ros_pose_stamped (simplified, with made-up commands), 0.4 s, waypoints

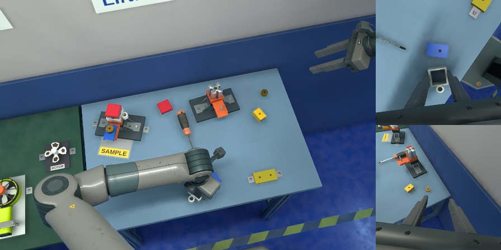R 717 -310 197, 37 53 -77, 82 -58 0, 56. L 438 149 22, 0 0 -100, -79 -61 0, 46. Base. Camera 154 213 1123, 43 -7 -90, -22 -98 -3
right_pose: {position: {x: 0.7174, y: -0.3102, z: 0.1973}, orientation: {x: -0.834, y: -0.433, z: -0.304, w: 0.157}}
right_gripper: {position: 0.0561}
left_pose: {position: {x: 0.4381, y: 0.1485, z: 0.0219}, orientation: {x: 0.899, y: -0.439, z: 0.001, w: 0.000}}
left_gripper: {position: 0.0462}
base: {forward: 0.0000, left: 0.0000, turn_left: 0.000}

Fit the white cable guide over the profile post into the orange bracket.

right_pose: {position: {x: 0.7172, y: -0.3101, z: 0.1975}, orientation: {x: -0.834, y: -0.433, z: -0.304, w: 0.157}}
left_pose: {position: {x: 0.4450, y: 0.1455, z: 0.0700}, orientation: {x: 0.957, y: -0.292, z: 0.000, w: 0.000}}
left_gripper: {position: 0.0412}
base: {forward: 0.0000, left: -0.0001, turn_left: 0.000}
